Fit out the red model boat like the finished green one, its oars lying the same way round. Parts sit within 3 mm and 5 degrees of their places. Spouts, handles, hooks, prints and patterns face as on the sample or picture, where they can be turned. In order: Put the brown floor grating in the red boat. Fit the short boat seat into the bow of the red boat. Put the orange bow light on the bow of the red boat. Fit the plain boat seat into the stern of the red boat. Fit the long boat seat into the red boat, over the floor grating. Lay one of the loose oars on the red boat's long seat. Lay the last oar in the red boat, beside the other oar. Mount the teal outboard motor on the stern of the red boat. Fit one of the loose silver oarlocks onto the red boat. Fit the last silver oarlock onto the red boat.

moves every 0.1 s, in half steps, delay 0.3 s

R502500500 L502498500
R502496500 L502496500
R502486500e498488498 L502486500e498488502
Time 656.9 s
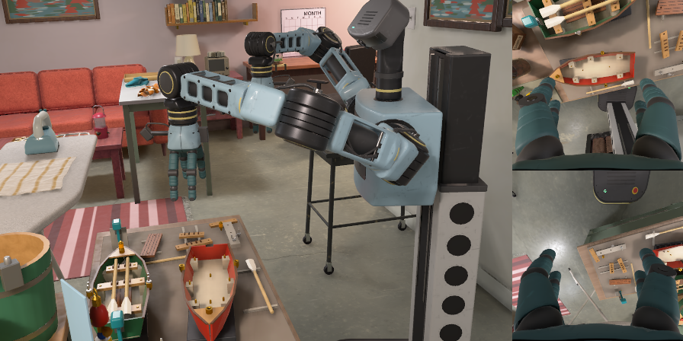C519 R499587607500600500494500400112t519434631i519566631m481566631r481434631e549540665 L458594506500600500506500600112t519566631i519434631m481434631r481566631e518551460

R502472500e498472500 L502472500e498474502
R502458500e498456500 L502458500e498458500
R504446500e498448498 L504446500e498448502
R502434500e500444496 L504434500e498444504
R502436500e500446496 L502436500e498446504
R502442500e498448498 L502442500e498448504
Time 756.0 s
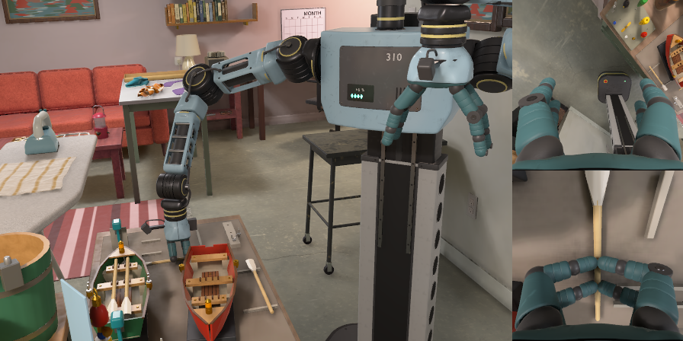C519 R440669558500600500476500597000t519492608i519508608m481508608r481492608e459557606 L562553431500600500415500553112t519566631i519434631m481434631r481566631e631510461

hold
hold
hold
Ri500499500m500499500
Rt500499500i500499500m500499500r500499500
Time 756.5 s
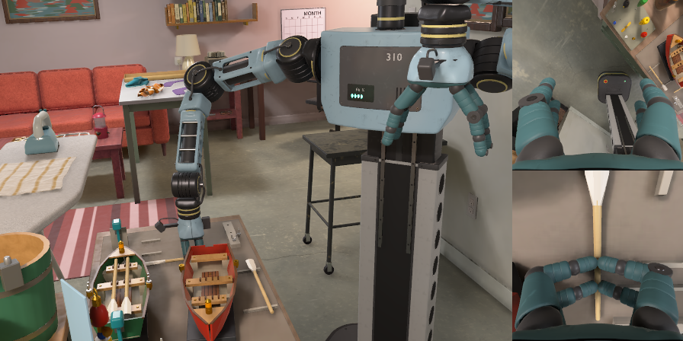C519 R448669559500600500478500598000t519492608i519508608m481508608r481492608e460556608 L562553431500600500415500553112t519566631i519434631m481434631r481566631e631510461

R502498500t500498500i500502500m500502500r500498500
Rt500495500i500505500m500505500r500495500
Rt500489500i500512500m500512500r500489500
Rt500488501i500513501m500513501r500488501
Rr500490501
Rt500495501
hold
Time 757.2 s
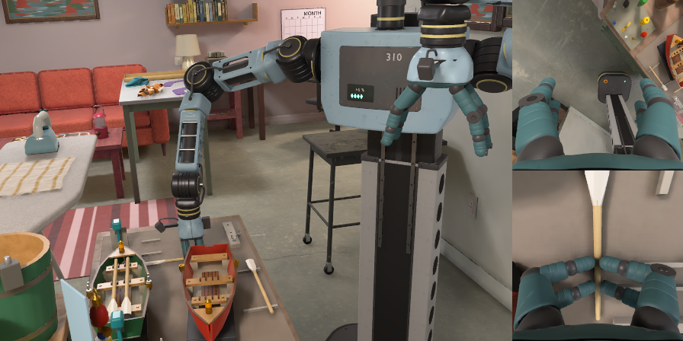C519 R448669559500600500478500598008t519488608i519512608m481512608r481488608e460556608 L562553431500600500415500553112t519566631i519434631m481434631r481566631e631510461

hold
hold
R502496502
R500484502
R494466501
R474458497
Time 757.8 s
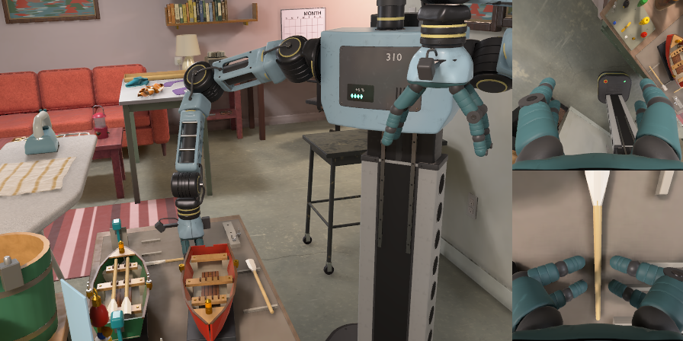C519 R448669559500600500478500598027t519478609i519522609m481522609r481478609e460556608 L562553431500600500415500553112t519566631i519434631m481434631r481566631e631510461

R443462489
R414474482
R395484478
R393492478
R400494479
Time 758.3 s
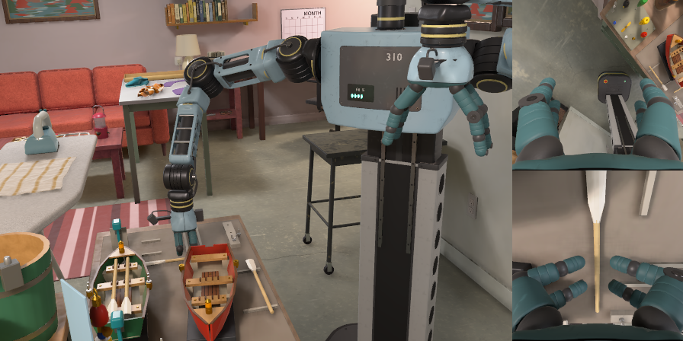C519 R442663558500600500478500598027t519478609i519522609m481522609r481478609e460553610 L562553431500600500415500553112t519566631i519434631m481434631r481566631e631510461

R422496485
R455496492
hold
hold
hold
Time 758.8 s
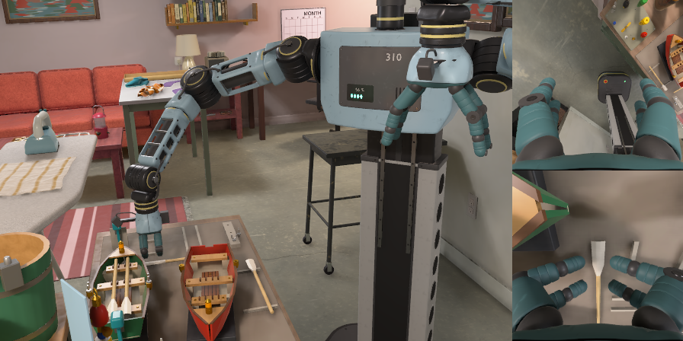C519 R421661553501600500478500598027t519478609i519522609m481522609r481478609e458558601 L562553431500600500415500553112t519566631i519434631m481434631r481566631e631510461

hold
R502510502
R502520504
R502530504
R504532502
R502528500
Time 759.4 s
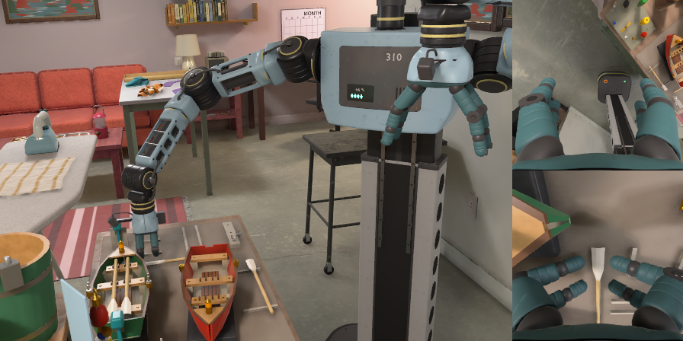C519 R420662553500600500478500598027t519478609i519522609m481522609r481478609e458560599 L562553431500600500415500553112t519566631i519434631m481434631r481566631e631510461

R502522500
R502516500
R502512502
hold
hold
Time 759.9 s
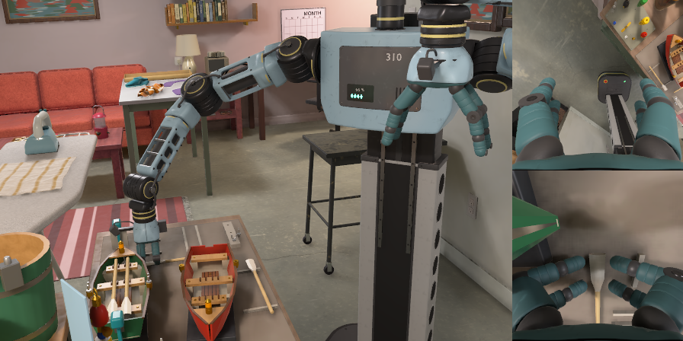C519 R420668553500600500478500598027t519478609i519522609m481522609r481478609e459563596 L562553431500600500415500553112t519566631i519434631m481434631r481566631e631510461

hold
hold
Rt500505500i500495500m500495500r500505500
hold
hold
R502500500t500505500i500495500m500495500r500505500
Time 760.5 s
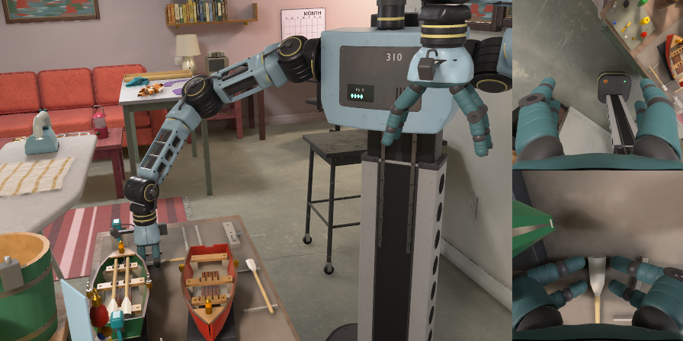C519 R420669553500600500478500598027t519478609i519522609m481522609r481478609e459564596 L562553431500600500415500553112t519566631i519434631m481434631r481566631e631510461

Rt500505500i500496500m500496500r500505500
Ri500496500m500496500
Rt500500501i500500501m500500501r500500501
Rt500502498i500496497m500496497r500503497
Rm500496497r500503497
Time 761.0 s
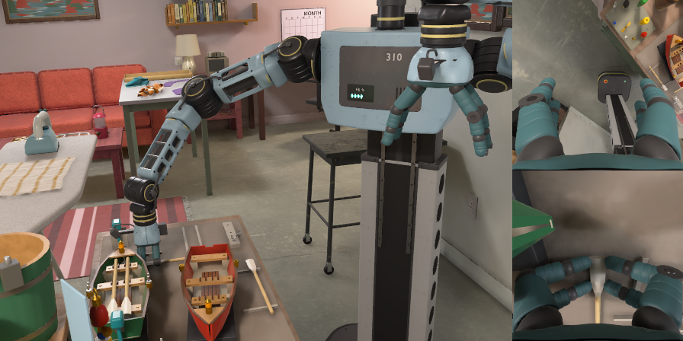C519 R420669553500600500478500598014t519486609i519516609m481515609r481486609e459564596 L562553431500600500415500553112t519566631i519434631m481434631r481566631e631510461

hold
Ri500497499m500498499r500502499
Ri500497500m500498500r500502500
Rt500502499i500497499m500497499r500503499
Ri500496499
Rt500503499i500495498m500496498r500504498
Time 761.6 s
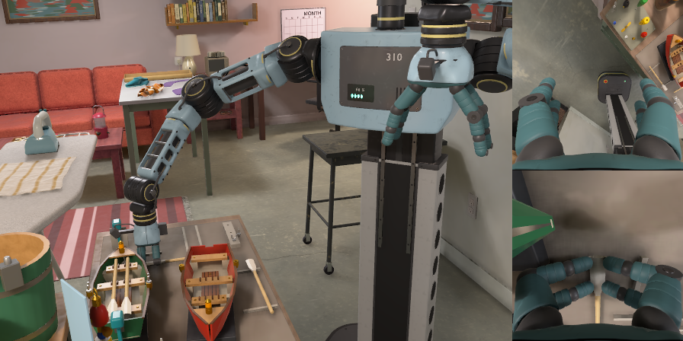C519 R420669553500600500478500598011t519487607i519514607m481513607r481487607e459564596 L562553431500600500415500553112t519566631i519434631m481434631r481566631e631510461

Rm500495498r500505498
R502500500t500504498i500494497m500495497r500506497
R502496500m500494497
R502494502i500493496m500493496r500507496
R502488502
R502482502t500505497i500491495m500492495r500508495
R502472500
R502468500t500506496i500490493m500491493r500509494
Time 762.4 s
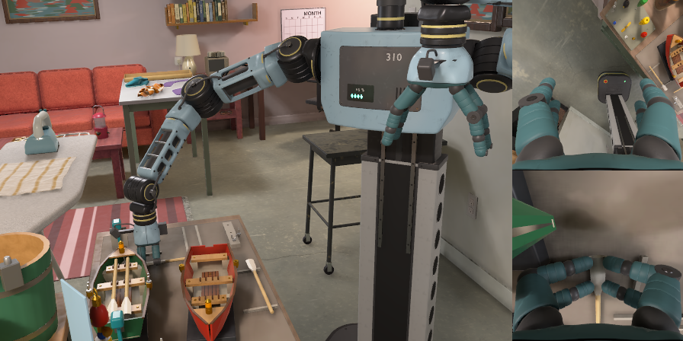C519 R420669553500600500478500598010t519487608i519514608m481513608r481488608e459563596 L562553431500600500415500553112t519566631i519434631m481434631r481566631e631510461

R502474500
hold
hold
hold
hold
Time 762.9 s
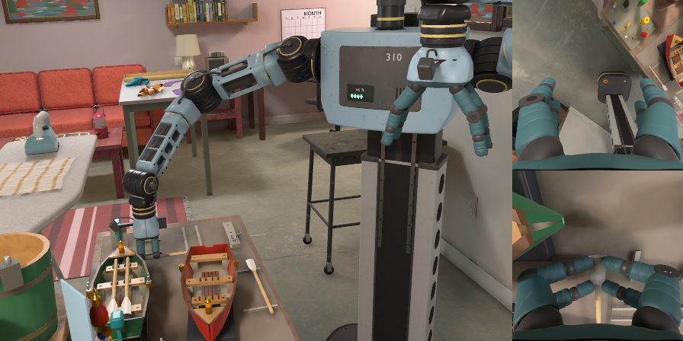C519 R420664553500600500478500598010t519487608i519513608m481513608r481488608e458560599 L562553431500600500415500553112t519566631i519434631m481434631r481566631e631510461

R502480500
R502458502
R502428502500502500500
R502406502500508500500
R510394497500530500500
R519398490500556500500
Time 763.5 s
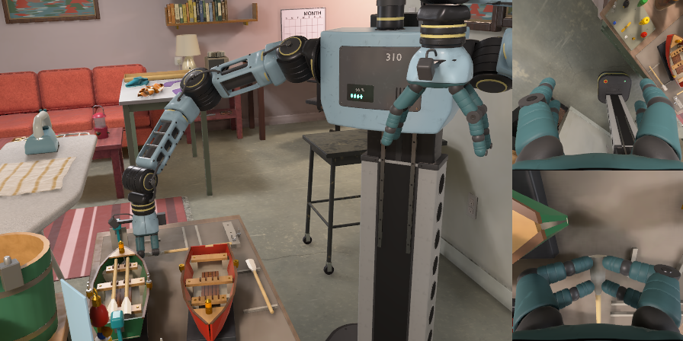C519 R420661553500600500478500598010t519487608i519513608m481513608r481488608e458559600 L562553431500600500415500553112t519566631i519434631m481434631r481566631e631510461

R544416478500574498500
R565440466500582498500
R582466458500584498500
R592484453500584498500
R596494451500584498500
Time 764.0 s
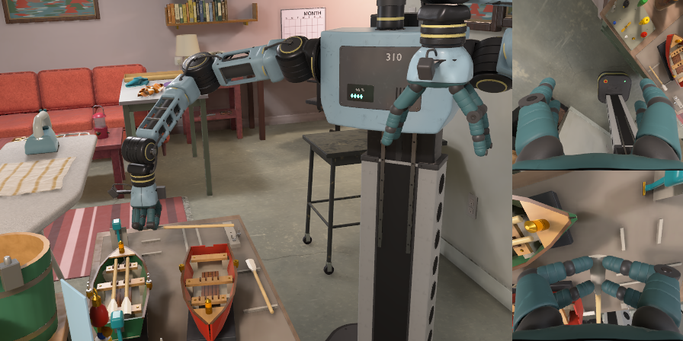C519 R423641551499600499505501600010t519487608i519513608m481513608r481488608e459549609 L562553431500600500415500553112t519566631i519434631m481434631r481566631e631510461

R596498451500582498500
R596502451500582498500e492512475
R596510453500584498500e491516471
R592522453500584498500e490522463
R588534455500582498500
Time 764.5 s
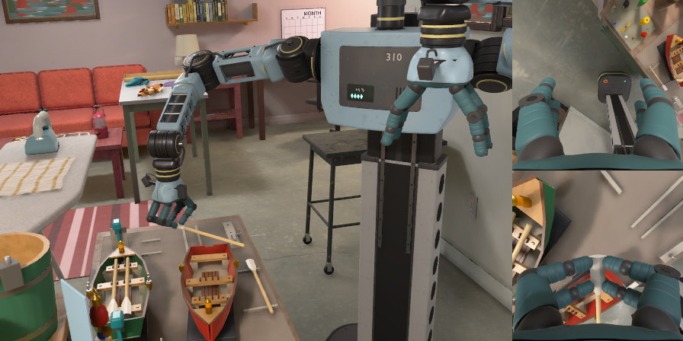C519 R442637542500600500562501578010t519487608i519513608m481513608r481488608e459549610 L562553431500600500415500553112t519566631i519434631m481434631r481566631e631510461

R577544461500578498500
R563548468498568498500
R540534482498546498500
R521518492
hold
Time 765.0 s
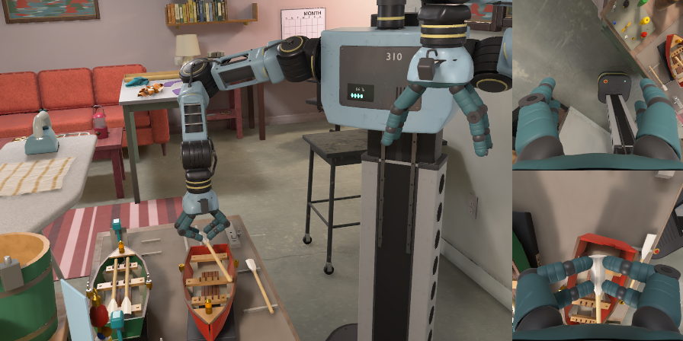C519 R462643532500600500597500523010t519487608i519513608m481513608r481488608e457556600 L562553431500600500415500553112t519566631i519434631m481434631r481566631e631510461

hold
hold
R500506500500502498500
R500512500500502496500
R500516500
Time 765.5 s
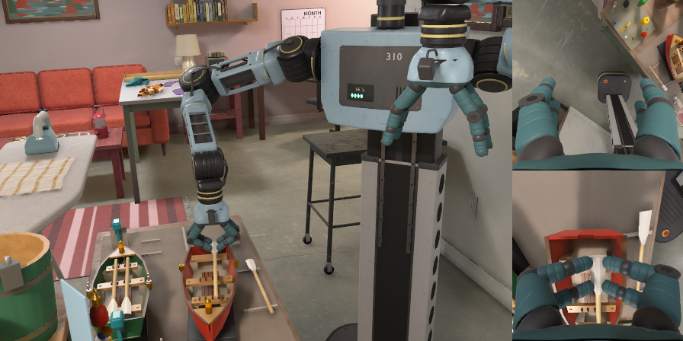C519 R466647530501600499600499509010t519487608i519513608m481513608r481488608e457557598 L562553431500600500415500553112t519566631i519434631m481434631r481566631e631510461

R502516500
R502514500
R502510500
R502506502
R500506502
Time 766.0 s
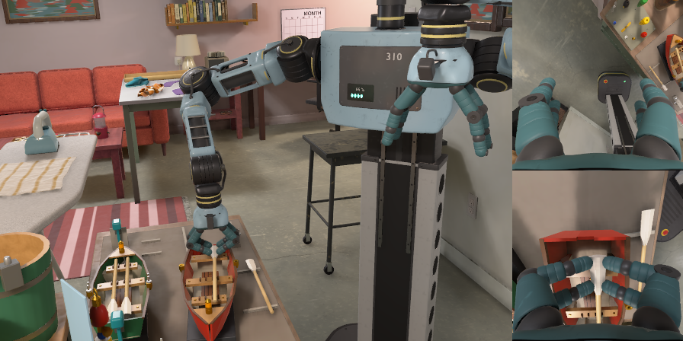C519 R466650530503600499600497508010t519487608i519513608m481513608r481488608e457559597 L562553431500600500415500553112t519566631i519434631m481434631r481566631e631510461

hold
hold
hold
hold
Rt500505497i500492494m500492494r500507495
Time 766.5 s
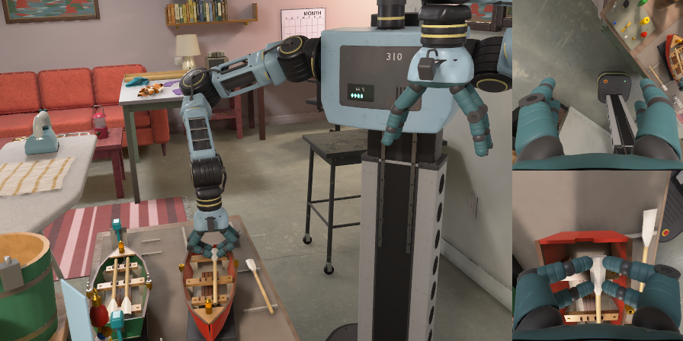C519 R466651530503600499600497508010t519487608i519513608m481513608r481488608e458559597 L562553431500600500415500553112t519566631i519434631m481434631r481566631e631509461

Rt500500499i500497497m500498497r500502498
Rt500495501i500504500m500504500r500495501
Rt500493501i500506501m500507501r500493501
Rt500493502i500507502m500508502r500492502
R502498500t500496501m500505501r500495501
Ri500502501
Rt500501500
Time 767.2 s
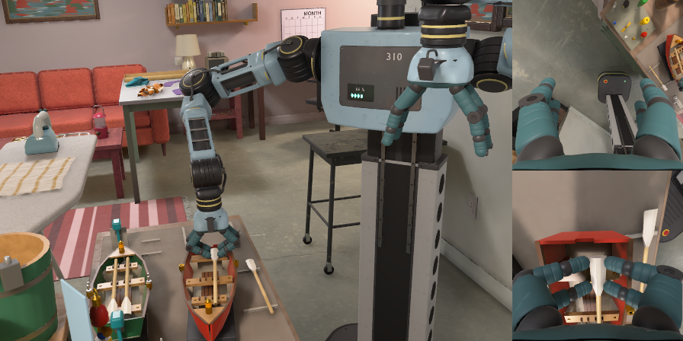C519 R466652530503600499600497508018t519482608i519516608m481516608r481484608e458559597 L562553431500600500415500553112t519566631i519434631m481434631r481566631e631510461

Rt500501500
hold
R502496502
hold
R500488502
R500478502
R506460499
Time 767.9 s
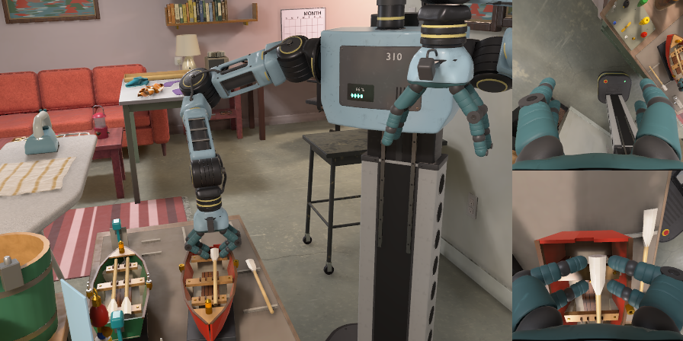C519 R466651530503600499600497508023t519481609i519520609m481520609r481480609e458559597 L562553431500600500415500553112t519566631i519434631m481434631r481566631e631510461

R514444497
R523436492
R533438487
R533454489
R523474492
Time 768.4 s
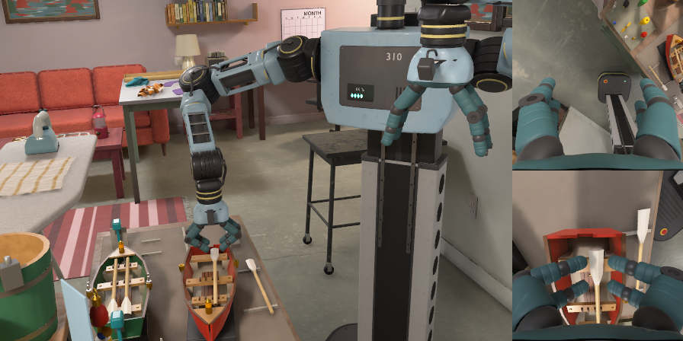C519 R467646529503600499600497508023t519481609i519520609m481520609r481480609e457557599 L562553431500600500415500553112t519566631i519434631m481434631r481566631e631510461

hold
R504496500
hold
hold
Rt500498503i500502503m500501503r500498503
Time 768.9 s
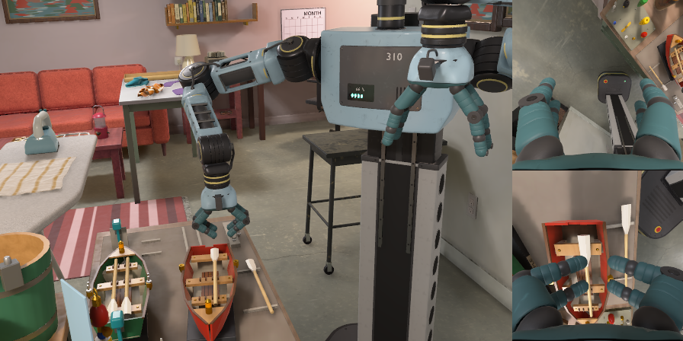C519 R472637527502600499600498508023t519481609i519520609m481520609r481480609e457555599 L562553431500600500415500553112t519566631i519434631m481434631r481566631e631510461

Rt500488513i500511513m500511513r500489513
Rt500473521i500528521m500528522r500472522
Rt500463519i500540519m500540520r500461520
Rt500465509i500536511m500536511r500464511
Rt500478502i500521503m500521503r500479503
Rt500489499i500512499m500512499r500488499
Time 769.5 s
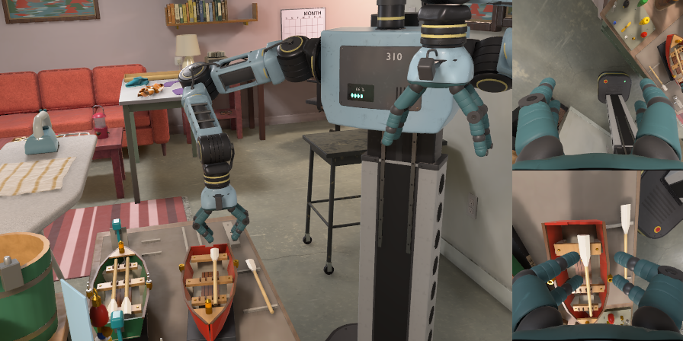C519 R472637527503600499600497508055t519463626i519535625m481535625r481465625e457555599 L562553431500600500415500553112t519566631i519434631m481434631r481566631e631510461

hold
Rt500499500i500503500
R508500501t500513500i500488500m500488500r500512500
R522502500500498502500
R534502499500496502500t500512500r500512500
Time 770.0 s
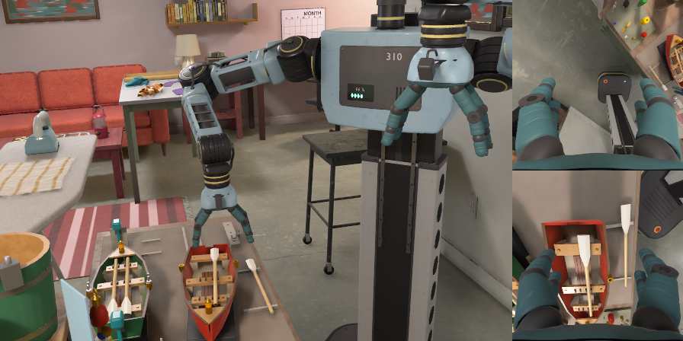C519 R472637527503600499600497508112t519434631i519566631m481566631r481434631e457555599 L562553431500600500415500553112t519566631i519434631m481434631r481566631e631510461

R540502498t500511500i500490500m500490500r500511500
R540502498500494502500t500512500i500489500m500489500r500512500
R540504500t500512500i500488500m500489500r500512500
R542504500500494500500t500511500i500489500m500489500r500511500e498506482
R542504500500494500500t500512500i500489500m500489500r500511500
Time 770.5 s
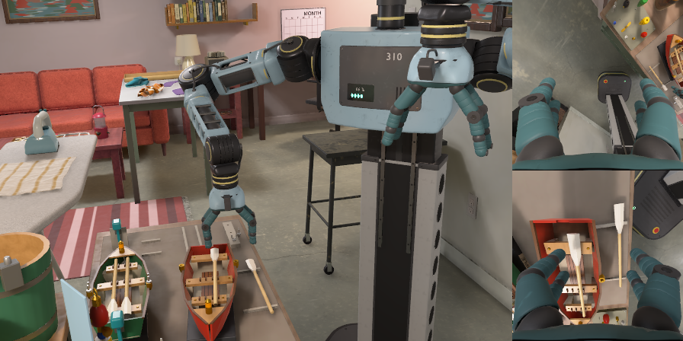C519 R478637527502600499599499510081t519453631i519550631m481550632r481451631e457557597 L562553431500600500415500553112t519566631i519434631m481434631r481566631e631510461

R540506498500494502500t500512500i500489500m500489500r500512500
R540510498500494502500t500512500i500489500m500489500r500512500
R534516499t500512500i500488500m500488500r500512500
R530522501500494500500t500512500i500488500m500488500r500512500
R524530502500494502500t500512500i500487500m500487500r500513500
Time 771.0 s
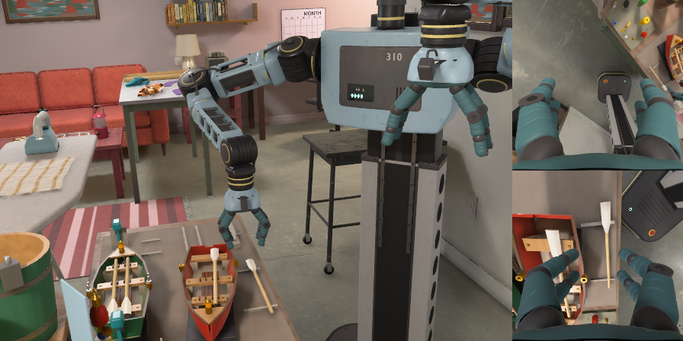C519 R486639527500600499599500515047t519470631i519534631m481534632r481467631e457559594 L562553431500600500415500553112t519566631i519434631m481434631r481566631e631510461

R518534500500494502500t500506500i500487500m500487500r500511500
R510538501500496502500t500504500i500494500m500494500r500506500
R504538500500496502500i500497499m500496499
R502538502500494500500t500505499i500494498m500494498r500506498
R502538502500494502500t500501500i500498500m500497500r500502500
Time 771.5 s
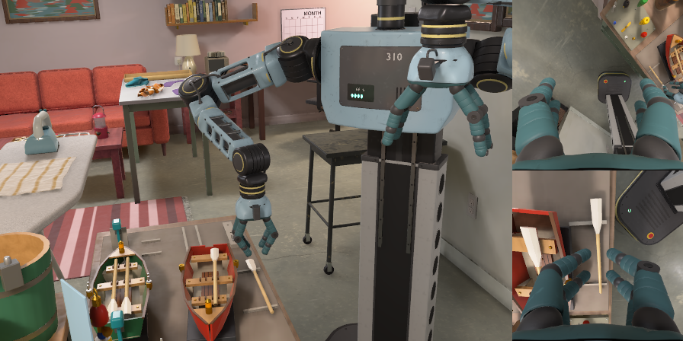C519 R491644527500600500598501518018t519484631i519518632m481519632r481482631e458562591 L562553431500600500415500553112t519566631i519434631m481434631r481566631e631510461

R502530502m500498500
R502518502
hold
hold
hold
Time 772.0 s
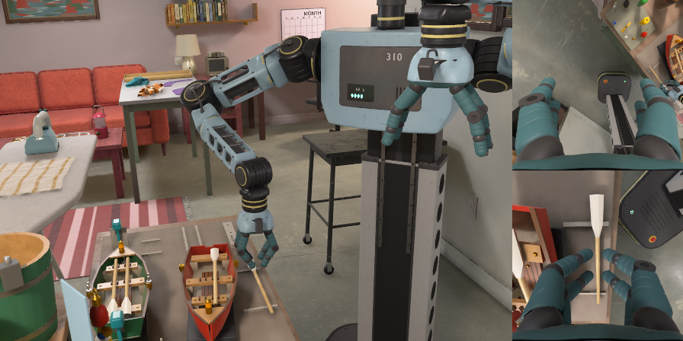C519 R491653527499600500598501522013t519486631i519515631m481515631r481485631e459566588 L562553431500600500415500553112t519566631i519434631m481434631r481566631e631510461

R500518500500498500500
R500536500
R500548502
R500546502
R500538502
R500526502
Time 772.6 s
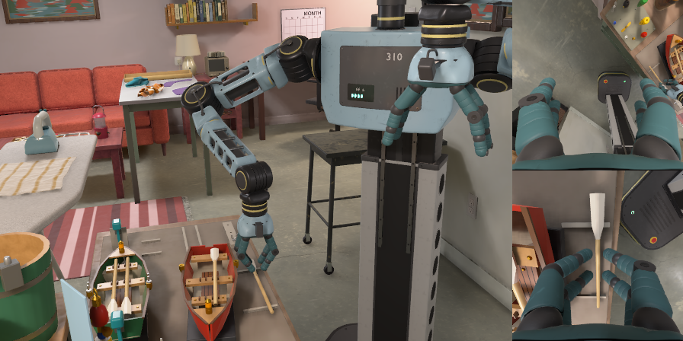C519 R491655527499600500597501522013t519486631i519515631m481515631r481485631e460568588 L562553431500600500415500553112t519566631i519434631m481434631r481566631e631510461

R502514502
hold
hold
R500500500
hold
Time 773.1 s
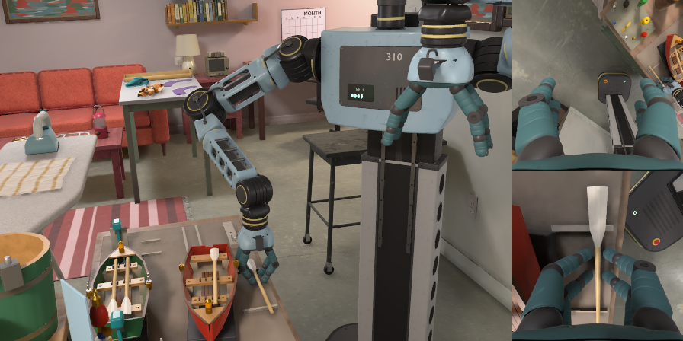C519 R491663527499600500597501522013t519486631i519515631m481515631r481485631e461571586 L562553431500600500415500553112t519566631i519434631m481434631r481566631e631510461

hold
Rt500506500i500494500m500495500r500506500
hold
Ri500494500m500495500r500506500
Rt500501500i500499500m500495500r500506500
Rt500504498i500494497m500495498r500506497
Rt500508496i500487494m500489495r500512494
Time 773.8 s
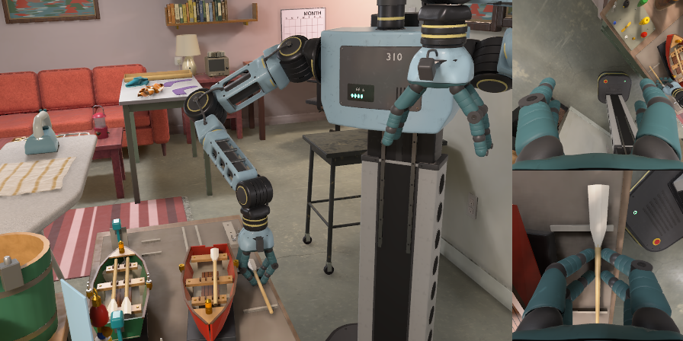C519 R491663527499600500597501522005t519490632i519512632m481511631r481489632e461571586 L562553431500600500415500553112t519566631i519434631m481434631r481566631e631510461

Rt500513494i500481490m500483491r500518490
Ri500481491m500482491
hold
Rt500511495
hold
hold
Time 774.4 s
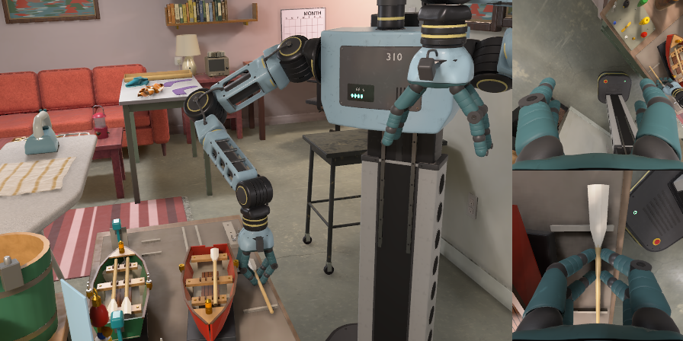C519 R491663527499600500597501522002t519492631i519510631m481510631r481491631e461571586 L562553431500600500415500553112t519566631i519434631m481434631r481566631e631510461

R502478502
R502454502e489476507
R500422502e483462516
R500398502e482456520
R500380502500502498500e484452522
R498372500500504498500
R483376494500508498500
R462388486502508498500
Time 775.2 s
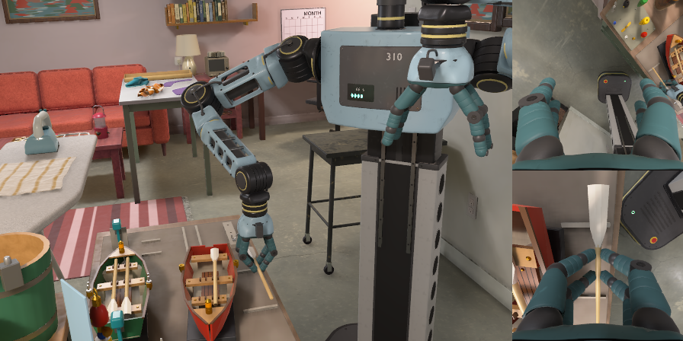C519 R491652527498600499597502522002t519492631i519510631m481510631r481491631e459566589 L562553431500600500415500553112t519566631i519434631m481434631r481566631e631510461

R431420470502510498500
R405452457502510498500
R389482448500510500500
R386502447500510500500
R399536453500510500500
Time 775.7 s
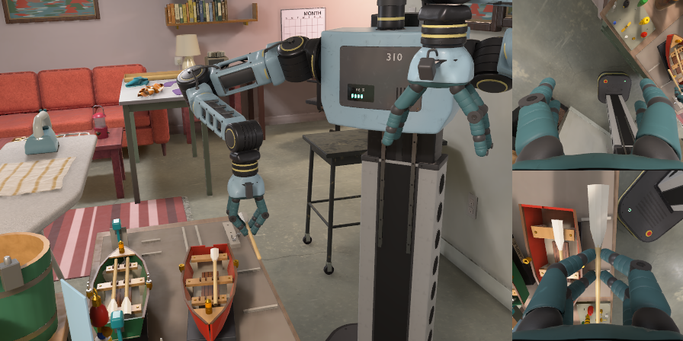C519 R484627523500600500599500517002t519492631i519510631m481510631r481491631e456555593 L562553431500600500415500553112t519566631i519434631m481434631r481566631e631510461

R420566463500510500500
R452588479
R477588492e507528471
R494564501
hold
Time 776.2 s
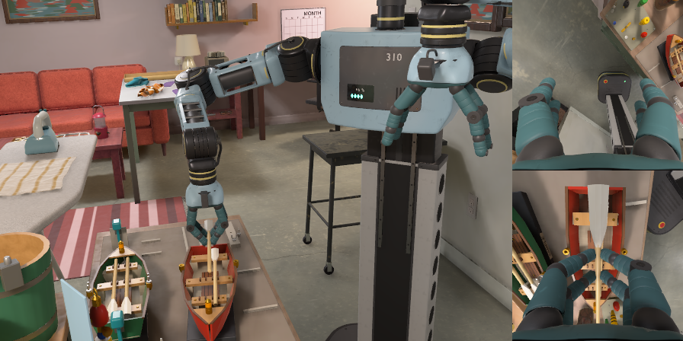C519 R464631513501600500599499510002t519492631i519510631m481510631r481491631e456557587 L562553431500600500415500553112t519566631i519434631m481434631r481566631e631510461

R504510502498500502500
hold
hold
hold
R500502500
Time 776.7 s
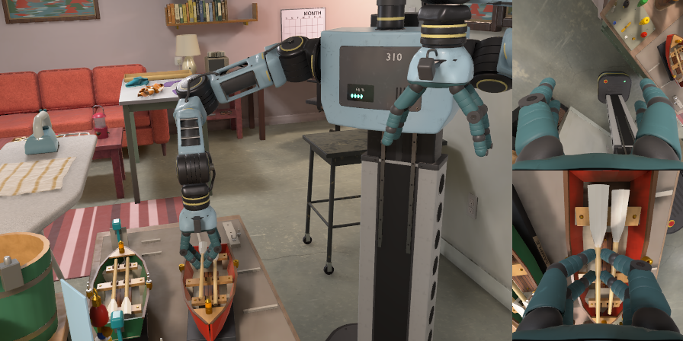C519 R461643512501600500600499509002t519492631i519510631m481510631r481491631e457561584 L562553431500600500415500553112t519566631i519434631m481434631r481566631e631510461

R500506500500498502500
R502510500
R502512500
R502512500
R502512500
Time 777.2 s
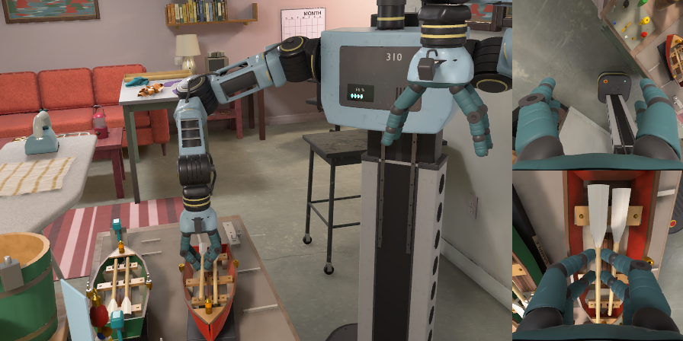C519 R461644512500600500600500510002t519492631i519510631m481510631r481491631e457561583 L562553431500600500415500553112t519566631i519434631m481434631r481566631e631510461

R502512500
R502512502
R500510502
R500506502
hold
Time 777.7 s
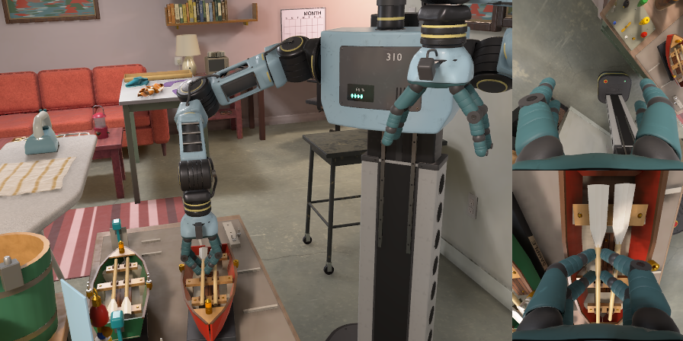C519 R461647511500600500600500510002t519492631i519510631m481510631r481491631e458563582 L562553431500600500415500553112t519566631i519434631m481434631r481566631e631510461

R502498502
R502496502
Rm500482490
hold
hold
R500498502
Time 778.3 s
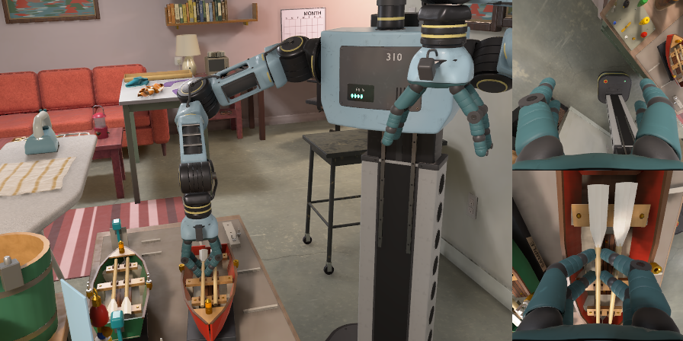C519 R461647512500600500600500510002t519492631i519510631m481510631r481491631e458563582 L562553431500600500415500553112t519566631i519434631m481434631r481566631e631510461

R500498504
hold
hold
hold
Rt500508497i500486494m500487494r500513494
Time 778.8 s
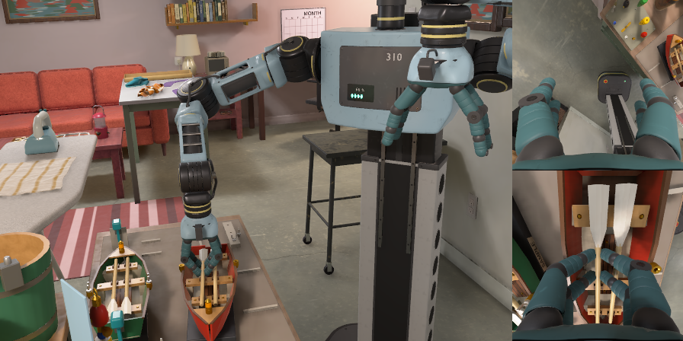C519 R461647512499600500600501510002t519492631i519510631m481510630r481491631e458563583 L562553431500600500415500553112t519566631i519434631m481434631r481566631e631510461

R502496502t500503499i500495498m500495498r500504498
R502494502t500499500i500501500m500501500r500499500
R500490502t500497500i500503500m500503500r500497500
R500480502t500496500i500504500m500504500r500496500
R495466507
R476454524500498502500t500497500i500501500m500501500
R452450547502496502500
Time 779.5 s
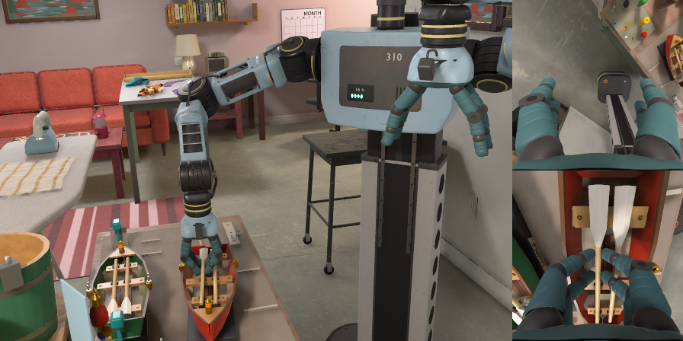C519 R461647512499600500600501510006t519490631i519512631m481512631r481489631e458562583 L562553431500600500415500553112t519566631i519434631m481434631r481566631e631510461

R428454569502494500500m500501500r500499500
R413464583502494500500
R406476591502494500500
R404486592502494500500i500501500
R404494594502494500500
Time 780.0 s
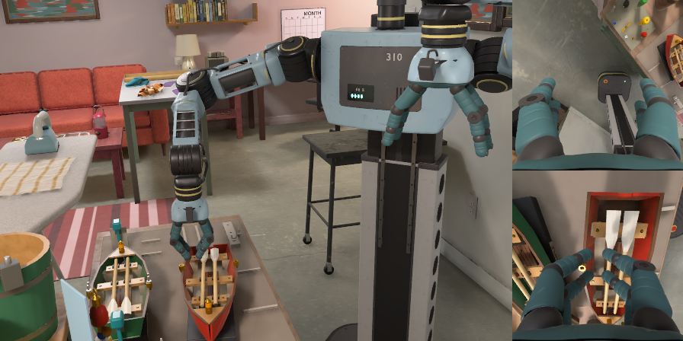C519 R451637520499600501599501512012t519486631i519514631m481514631r481486631e456556594 L562553431500600500415500553112t519566631i519434631m481434631r481566631e631510461

R402498592502494500500
R402498594502494502500
R402498594502494502500
R404498594502494502500
R404498592502494502500
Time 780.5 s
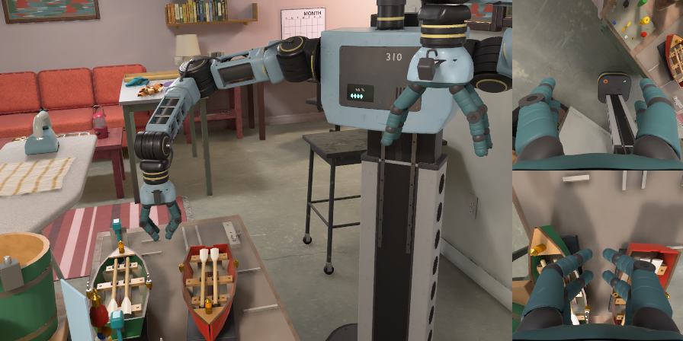C519 R432635537500600501599500516013t519486631i519515631m481515631r481485631e457551603 L562553431500600500415500553112t519566631i519434631m481434631r481566631e631510461

R404498592502494502500
R404498592502494502500
R413498583502494502500
R426498571502494502500
R456498544
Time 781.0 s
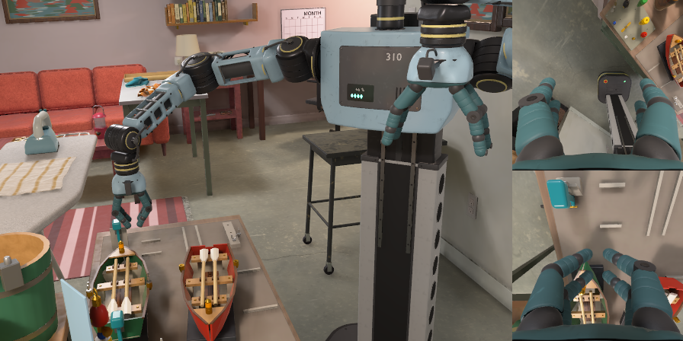C519 R408635558500600503598500521013t519486631i519515631m481515631r481485631e458550607 L562553431500600500415500553112t519566631i519434631m481434631r481566631e631510461

R480498522
hold
hold
hold
hold
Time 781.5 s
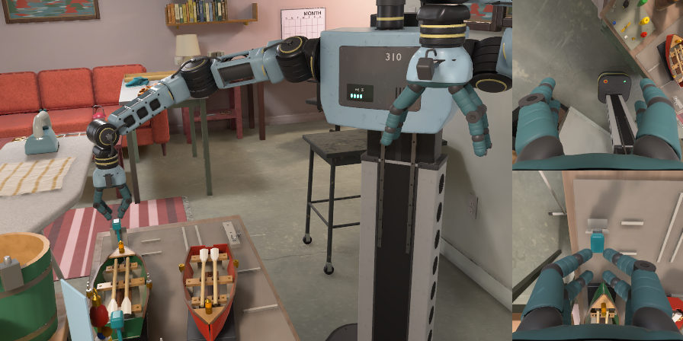C519 R395635570499600503597500524013t519486631i519515631m481515631r481485631e457551604 L561553431500600500415500553112t519566631i519434631m481434631r481566631e631510461

R502506500502502500500t500491500i500508500m500509500r500491500
R502514500504502500500
R504520500504502500500
R504522500504502500500
R504522500504502500500i500502500m500501500
R502522502
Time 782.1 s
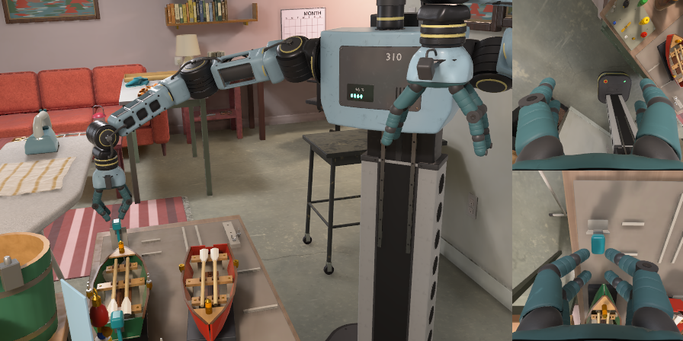C519 R395636569499600505597500524024t519480631i519520631m481520631r481480631e457552603 L562553431500600500415500553112t519566631i519434631m481434631r481566631e631510461

R502522502502502502500
R502522502
R502522502
R502520502e496508482
R502514502
